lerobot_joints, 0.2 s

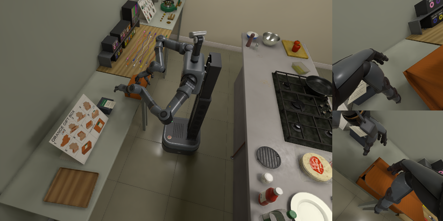R joints 82 43 -81 130 49 -91 106, 461 45 1003, -1 0 -100, 100 -1 -1, 96, tips 17 -13 122, 29 108 123, 6 107 125, -18 107 121. L joints 32 66 -45 118 34 -43 56, 616 155 971, 23 -25 -94, -93 23 -28, 96, tips 17 13 122, 29 -106 123, 6 -107 125, -18 -107 121. Torso joints 659. Base. Camera 181 1247 2161, 2 -62 -78, -99 -13 7
{"right_j1.pos": 81.8, "right_j2.pos": 43.0, "right_j3.pos": -81.4, "right_j4.pos": 130.0, "right_j5.pos": 48.5, "right_j6.pos": -91.3, "right_j7.pos": 106.3, "right_grip.pos": 100, "right_thumb_x.pos": 17.0, "right_thumb_y.pos": -12.9, "right_thumb_z.pos": 121.9, "right_index_x.pos": 29.3, "right_index_y.pos": 108.2, "right_index_z.pos": 122.6, "right_middle_x.pos": 5.6, "right_middle_y.pos": 107.3, "right_middle_z.pos": 124.6, "right_ring_x.pos": -18.0, "right_ring_y.pos": 107.0, "right_ring_z.pos": 120.7, "left_j1.pos": 32.0, "left_j2.pos": 65.6, "left_j3.pos": -44.6, "left_j4.pos": 118.2, "left_j5.pos": 33.7, "left_j6.pos": -42.8, "left_j7.pos": 56.4, "left_grip.pos": 100, "left_thumb_x.pos": 16.9, "left_thumb_y.pos": 13.1, "left_thumb_z.pos": 121.8, "left_index_x.pos": 29.0, "left_index_y.pos": -105.6, "left_index_z.pos": 123.5, "left_middle_x.pos": 5.6, "left_middle_y.pos": -107.0, "left_middle_z.pos": 124.7, "left_ring_x.pos": -18.0, "left_ring_y.pos": -107.2, "left_ring_z.pos": 120.8, "t1.pos": 659.2, "forward.pos": 0.0, "left.pos": 0.0, "turn_left.pos": 0.0}

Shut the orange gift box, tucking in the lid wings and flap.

{"right_j1.pos": 81.6, "right_j2.pos": 43.1, "right_j3.pos": -81.5, "right_j4.pos": 129.9, "right_j5.pos": 48.7, "right_j6.pos": -91.1, "right_j7.pos": 106.1, "right_grip.pos": 100, "right_thumb_x.pos": 16.5, "right_thumb_y.pos": -13.3, "right_thumb_z.pos": 122.1, "right_index_x.pos": 29.3, "right_index_y.pos": 108.7, "right_index_z.pos": 122.6, "right_middle_x.pos": 5.6, "right_middle_y.pos": 106.9, "right_middle_z.pos": 124.9, "right_ring_x.pos": -18.0, "right_ring_y.pos": 107.0, "right_ring_z.pos": 120.6, "left_j1.pos": 45.0, "left_j2.pos": 67.2, "left_j3.pos": -54.2, "left_j4.pos": 110.0, "left_j5.pos": 60.1, "left_j6.pos": -34.1, "left_j7.pos": 27.3, "left_grip.pos": 100, "left_thumb_x.pos": 17.1, "left_thumb_y.pos": 13.3, "left_thumb_z.pos": 121.6, "left_index_x.pos": 29.3, "left_index_y.pos": -105.9, "left_index_z.pos": 124.0, "left_middle_x.pos": 5.6, "left_middle_y.pos": -106.7, "left_middle_z.pos": 124.5, "left_ring_x.pos": -17.5, "left_ring_y.pos": -106.6, "left_ring_z.pos": 120.7, "t1.pos": 658.8, "forward.pos": 0.0, "left.pos": 0.0, "turn_left.pos": 0.0}
